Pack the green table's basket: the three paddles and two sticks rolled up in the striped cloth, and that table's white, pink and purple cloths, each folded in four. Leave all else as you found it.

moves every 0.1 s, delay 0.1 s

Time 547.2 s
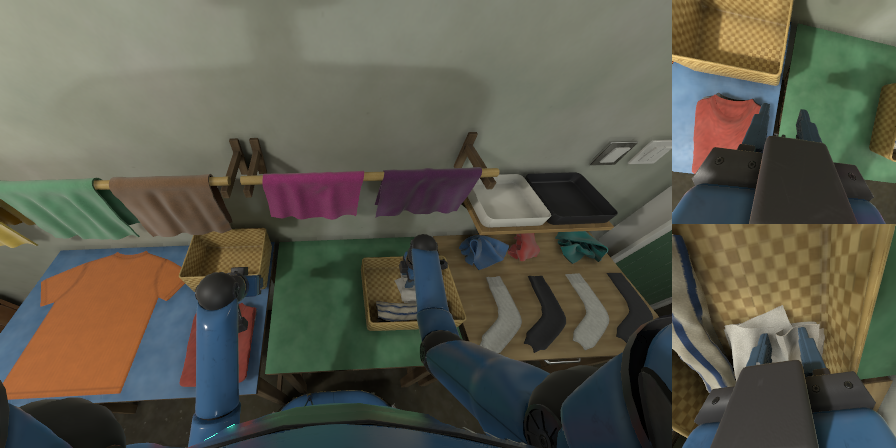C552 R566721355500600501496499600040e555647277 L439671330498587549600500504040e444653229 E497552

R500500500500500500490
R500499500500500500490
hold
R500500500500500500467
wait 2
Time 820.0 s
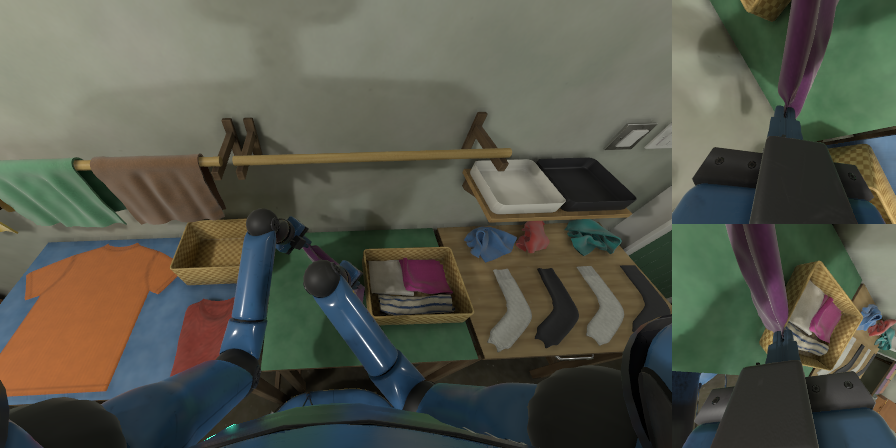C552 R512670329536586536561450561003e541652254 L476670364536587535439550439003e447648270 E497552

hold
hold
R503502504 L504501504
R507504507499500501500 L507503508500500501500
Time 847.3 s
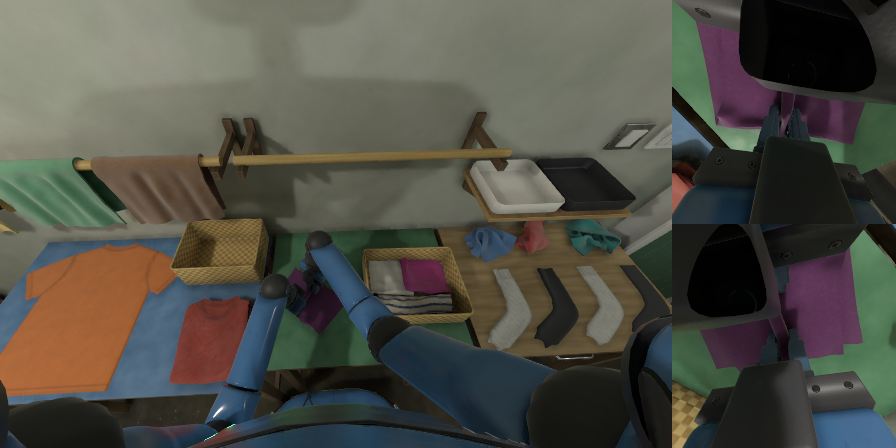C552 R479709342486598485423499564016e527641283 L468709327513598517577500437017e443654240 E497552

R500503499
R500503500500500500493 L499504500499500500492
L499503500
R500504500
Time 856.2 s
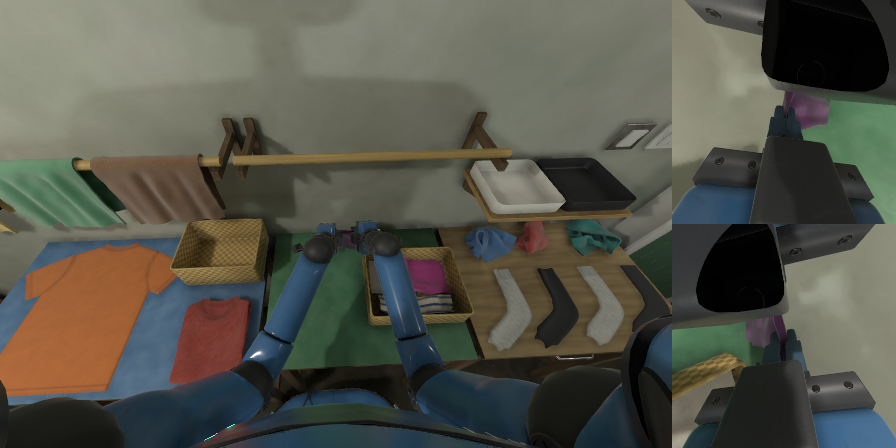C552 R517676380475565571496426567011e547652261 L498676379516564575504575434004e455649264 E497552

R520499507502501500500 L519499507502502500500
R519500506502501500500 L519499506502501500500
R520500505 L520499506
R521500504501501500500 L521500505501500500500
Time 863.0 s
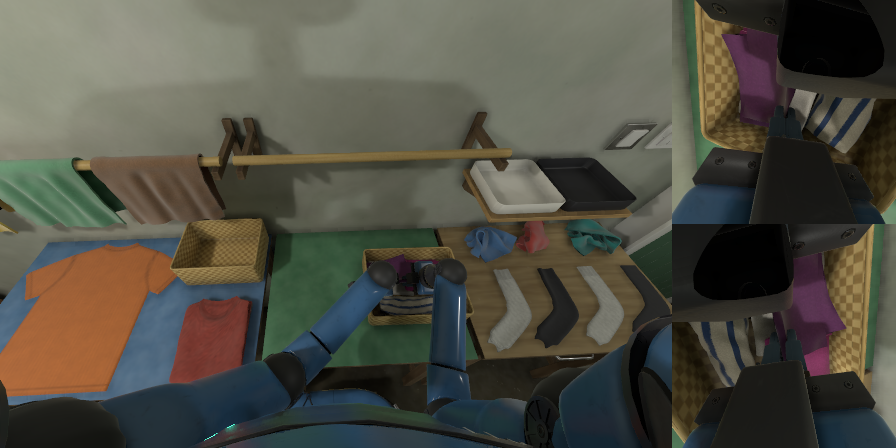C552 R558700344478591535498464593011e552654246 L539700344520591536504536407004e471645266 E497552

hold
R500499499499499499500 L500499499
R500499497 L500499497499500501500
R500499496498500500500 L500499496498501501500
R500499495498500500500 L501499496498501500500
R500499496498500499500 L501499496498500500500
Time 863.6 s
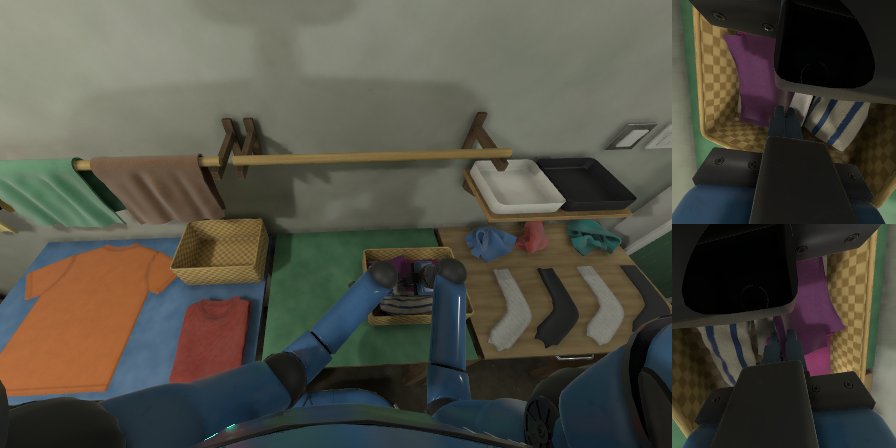C552 R558699343478592533497466594011e552654247 L539699342519592535503535406004e471645266 E497552

R500499497 L500499496
R500499498499499500500 L500499497499500500500
hold
hold
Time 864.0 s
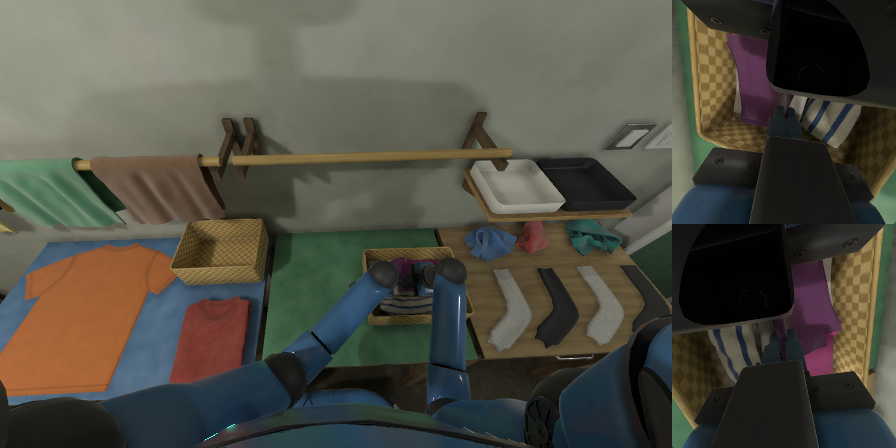C552 R558699342478593531496468595011e552654246 L540699341519593533503533406004e471645266 E497552

hold
R500499501500501500504 L500500501500500500510
R500499501500501500510 L500499502500500500509
R500499502500500500504 L499499502
R500499503500500500512 L499500502500500500515
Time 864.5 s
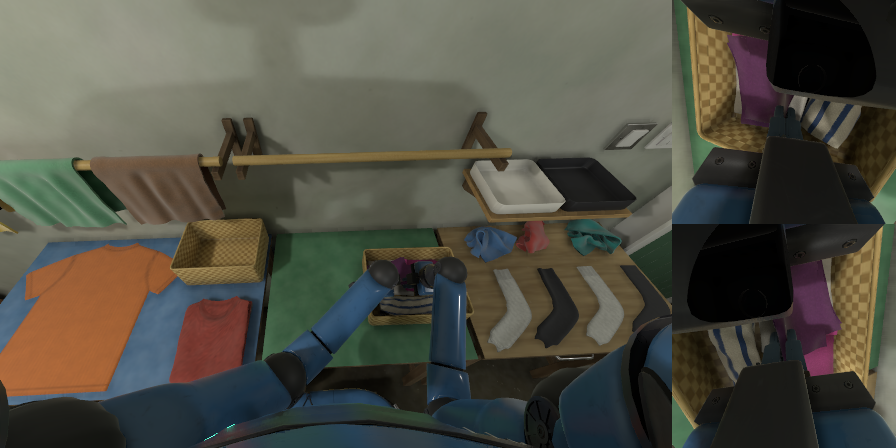C552 R558699342479593531497468595011e552654247 L540699341519593532503533405004e471645266 E497552

L499500502
R500500502500500500516 L500500502500500500508
R500499502 L500500502
L500499501
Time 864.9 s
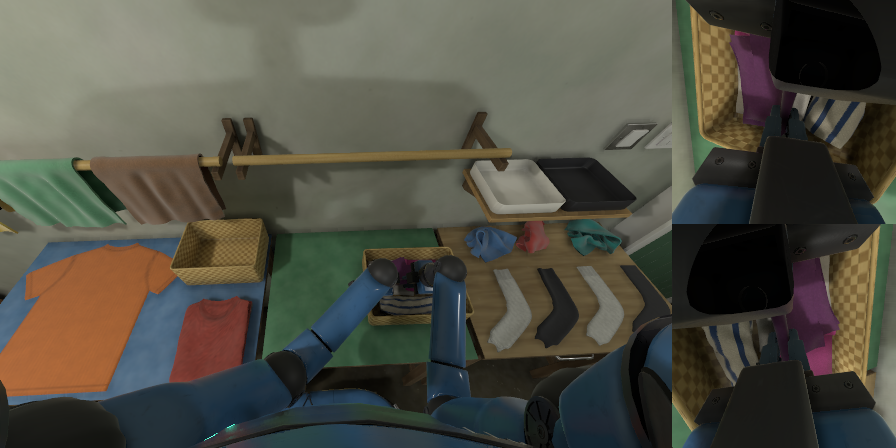C552 R558699343478593531497468595023e552654248 L539699342519593532503533405015e471645267 E497552

R500498500 L500498500499500499500
R500497499499500500500 L500497499
R500496498498500500500 L500496498498500500500
R500495496497500500500 L500495496497500500500
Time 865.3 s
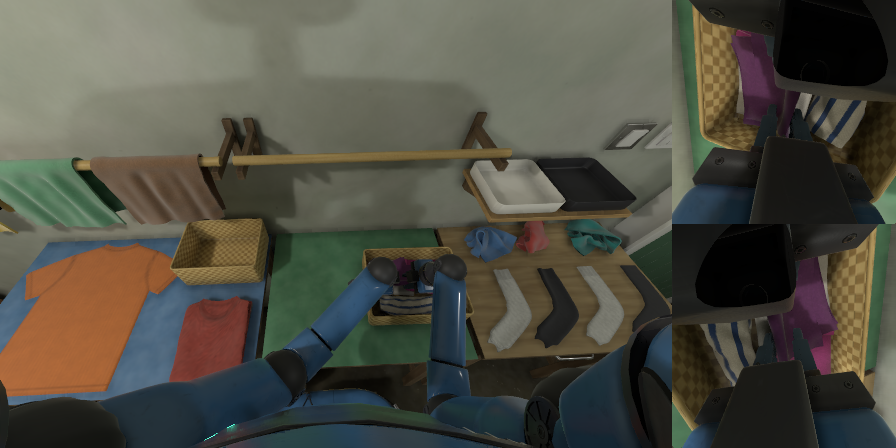C552 R558698343478593530497468595026e552654248 L539698343520593532503532405022e471644267 E497552

R500495496497500500500 L500494496
R500496496497500500500 L500495496498500500500
R500496495 L500496495497500500500
R500497495498500500500 L500497495497500500500
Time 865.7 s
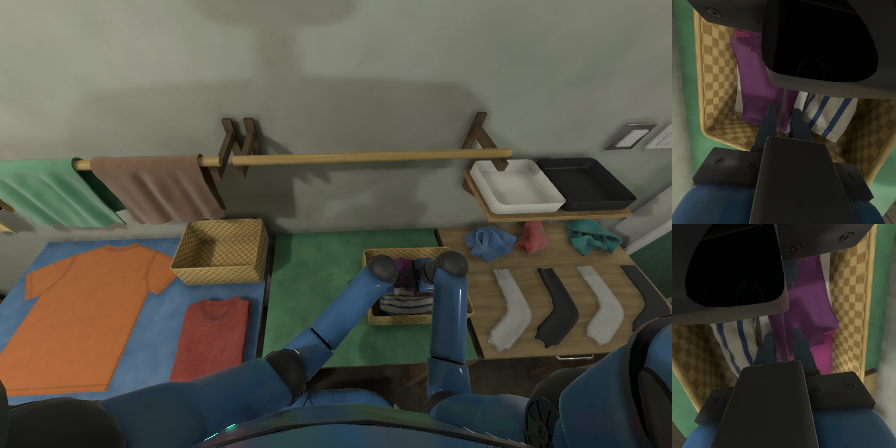C552 R558696342478594526497473596026e552653249 L539696341520594528503528404022e471644267 E497552

R501498494497500500500 L500497495497500500500
R501497494497500500500 L501497494
R500497494498500500500 L501497494498500500500
R500497494498500500500 L500497494498500500500
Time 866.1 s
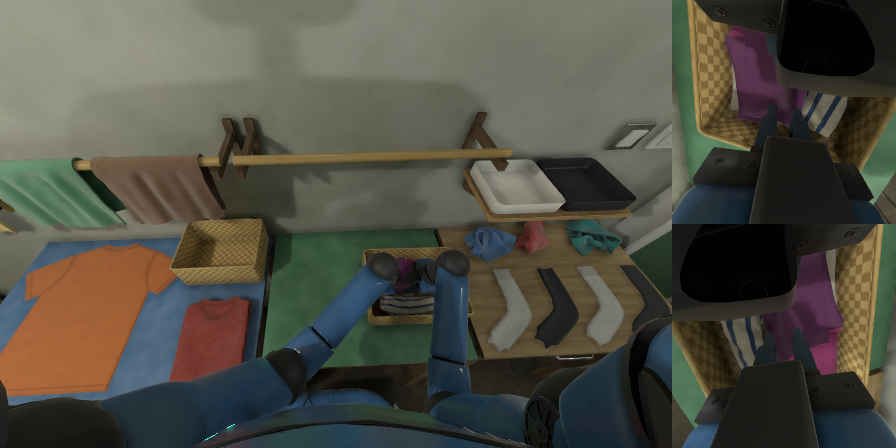C552 R559695339478595523497476597026e552653249 L540695338520595525503524403022e472644267 E497552

R500497495498500500500 L500496495498500500500
R500496496498500500500 L500497495498500500500
R500495496498500500500 L500496496498500500500
R500494496498500500500 L500494496498500500500
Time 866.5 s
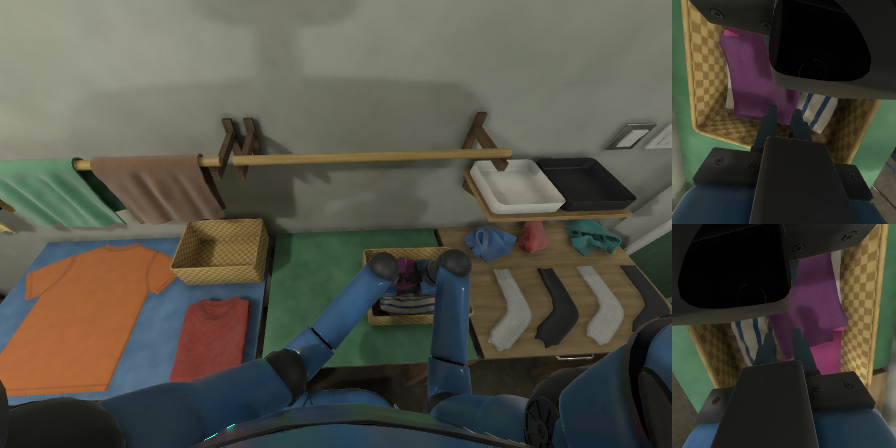C552 R558694337478596520497479598026e552653249 L540693336520596522503521402022e472644267 E497552

R500493496 L500493497
R500493498499500500500 L500493498499500500500
R500490499 L500490499
R500487501 L500487501
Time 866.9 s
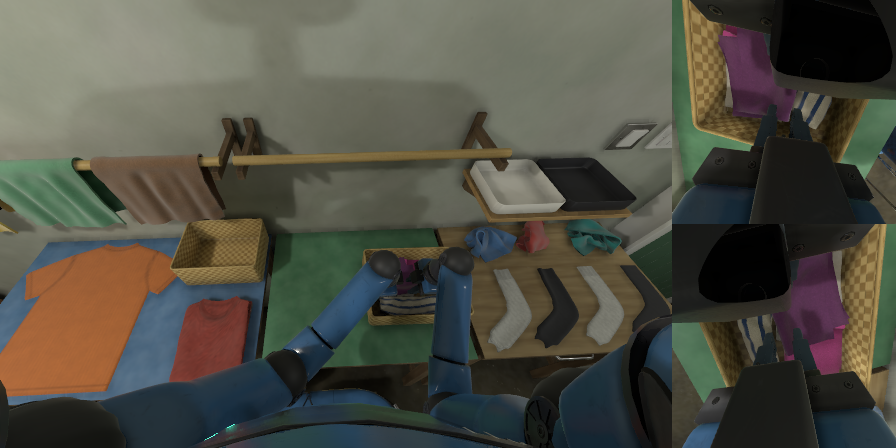C552 R559691335478596518497481598026e552653250 L540691335520596520503519402022e472644267 E497552

R500485502 L500485502
R500484503 L500484503
R500486502 L500485503
R500489501 L500489502
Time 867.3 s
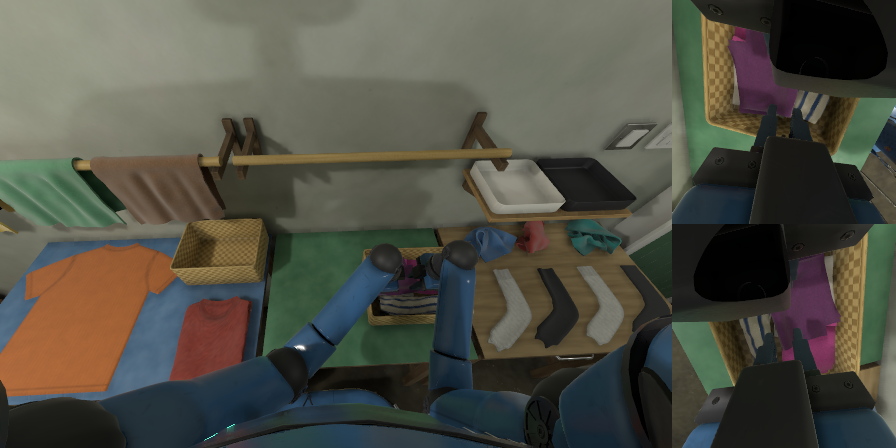C552 R559684336478596518497481598026e553653252 L540684336520596519503519402022e473644268 E497552

R500493501 L500494500
hold
hold
L500500500
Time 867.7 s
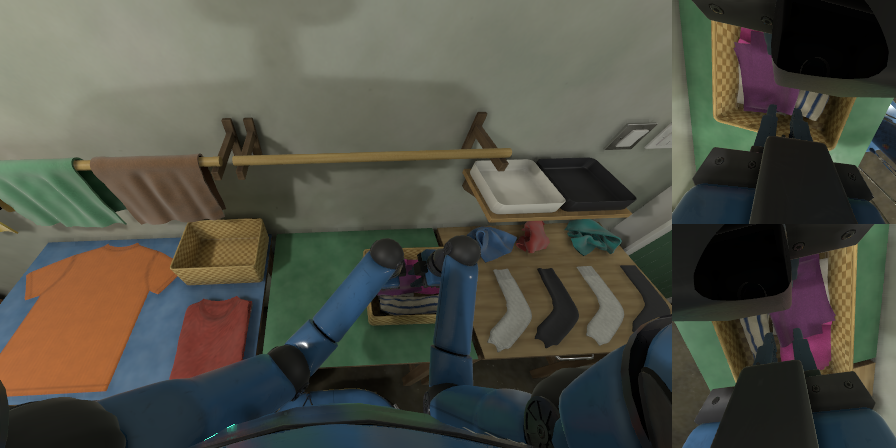C552 R559681337478596518497481598026e553653254 L540681336520596519503519402022e473643269 E497552

R500499500501500500506 L499499500500500500508
R502493500503501499500 L495493501502499500500
R505486500506501499515 L491486501505499501519
R508481500509501499500 L488481500506498501500
R510479499510502499510 L486479499507498502510
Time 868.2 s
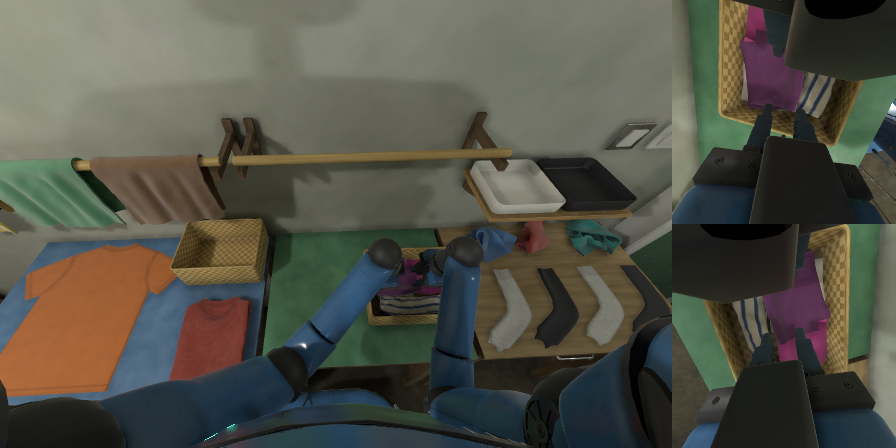C552 R560678337479595523498476597040e553653252 L538678336520595523504523403040e472644268 E497552

R511480499509502499500 L484480500507498502500
R512482500509502499506 L482482500506498502507
R515486499508503500500 L479485500506497502500
R518488497507504500507 L477488499506496501506
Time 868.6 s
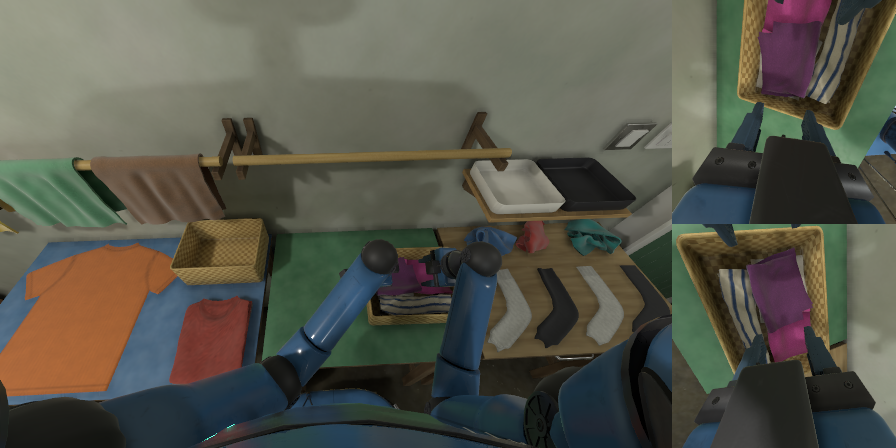C552 R565669337482591537500462593056e553654248 L530669336517593533506533406057e469646265 E497552

R523489494506505499500 L473489499505496501500
R527489491506505499506 L469490498505496502507
R530490489506506500500 L466490497505495502500
R534490487506507500506 L464490497505494502505
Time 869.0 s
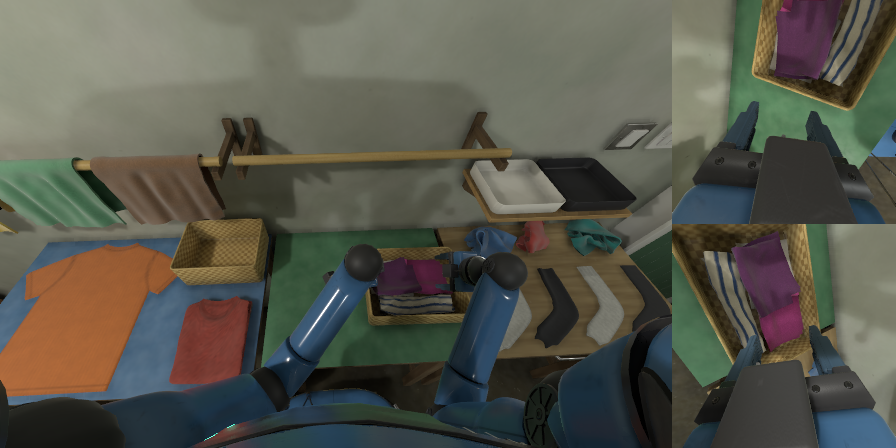C552 R575664334485587547506453588069e552654245 L519664336513590542511541409070e463649260 E497552

R535491486506507500500 L463491497505494502500
R536492485505507501505 L462492498505494501505
R537492484505508501500 L462492498504494501500
R536492485505508501504 L462493497504494502505
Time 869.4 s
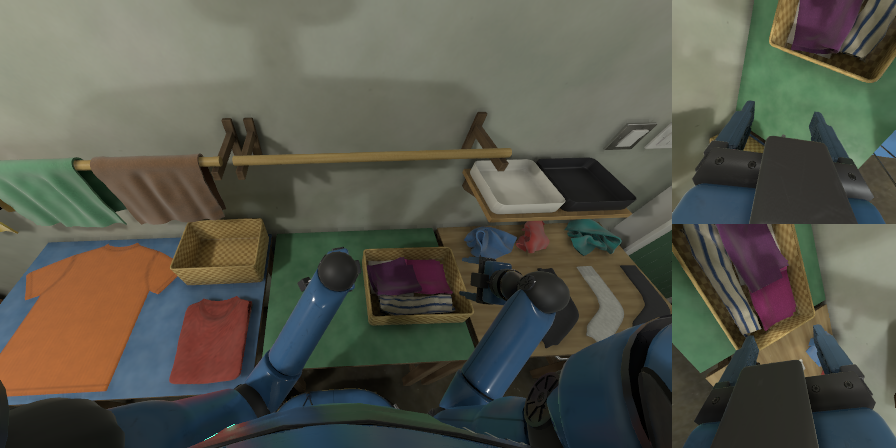C552 R590660327490582556516446582080e551654243 L502660335507587550518548414080e455652253 E497552

R534493485504507501500 L464493497504495501500
R533494486504506501503 L466494498504495501503
R530494487504506501500 L469495498504495501500
R526495489503506501503 L474495498503496501500
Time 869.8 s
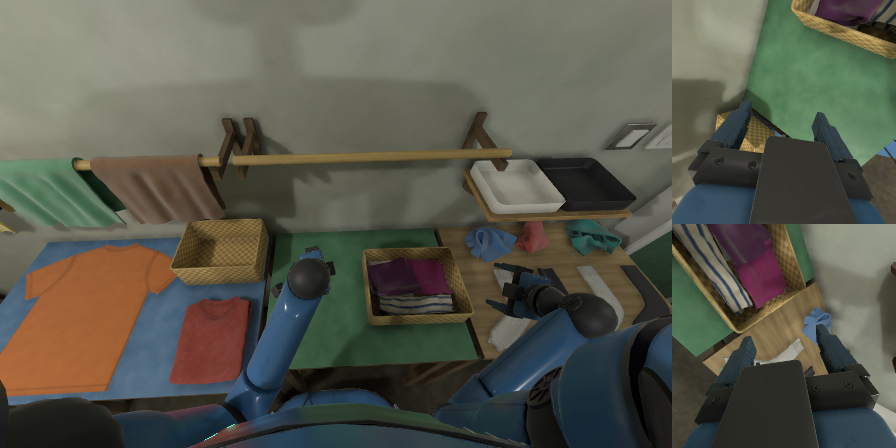C552 R606657320495578563525440576087e553654245 L486657334502583555525553419088e448653247 E497552

R520496491502504501500 L479495498502497501500
R515497493502503501500 L484497499502497500500
R509499496 L491499500
L497500500500499500503
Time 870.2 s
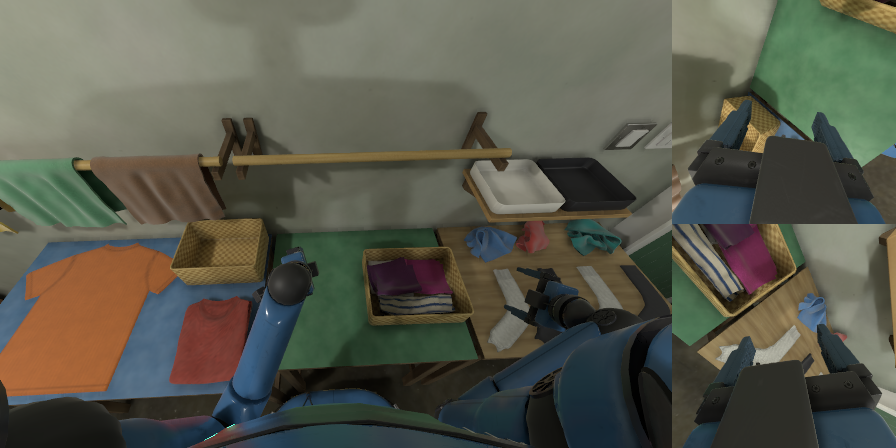C552 R615655316498575567531437571090e556654246 L476655333499581558529556422088e445654242 E497552

L500499500500500501500
hold
hold
hold
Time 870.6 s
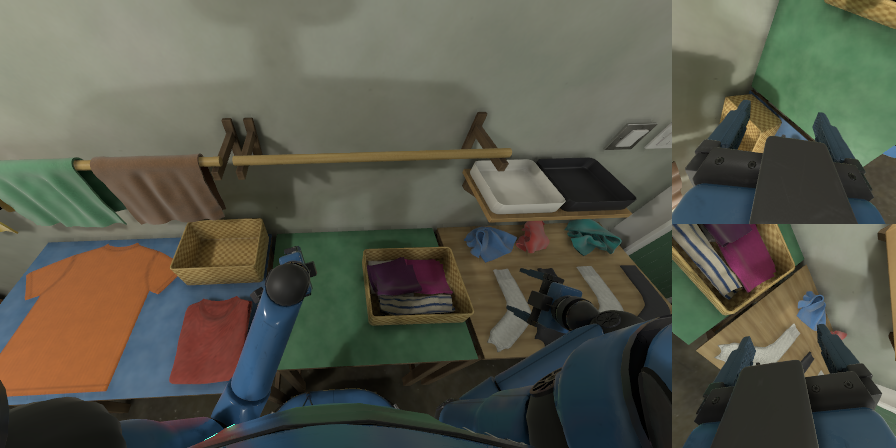C552 R616655316498575567532437571090e557653246 L475655333498581559528557423091e445654242 E497552

hold
hold
hold
hold
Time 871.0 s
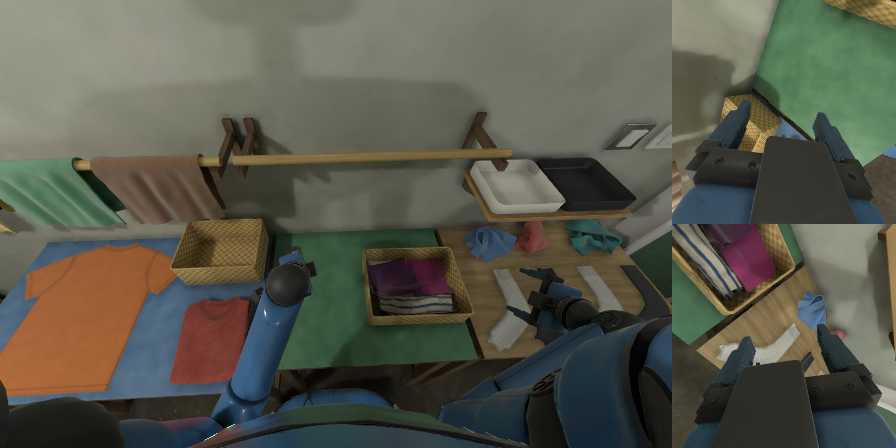C552 R616655316498575567532437571090e557653246 L475655333498581558528557423091e445654242 E497552

hold
R500499500
hold
hold
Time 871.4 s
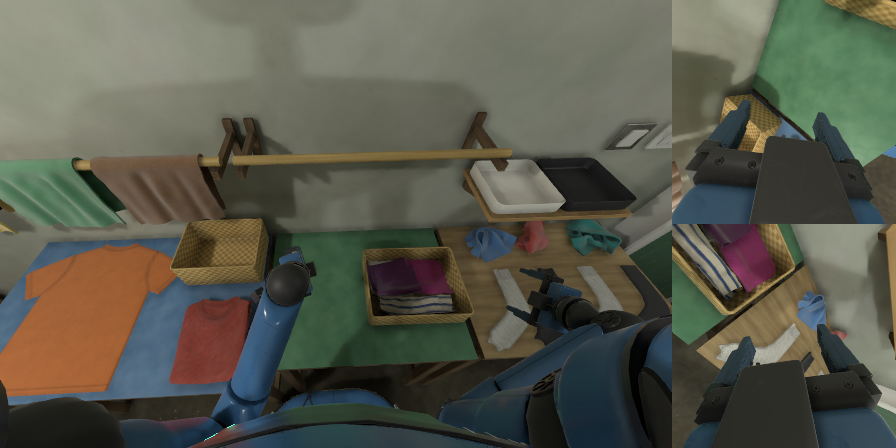C552 R616655316498575567532437571090e557653246 L475655333498581558528557423091e445654242 E497552

done
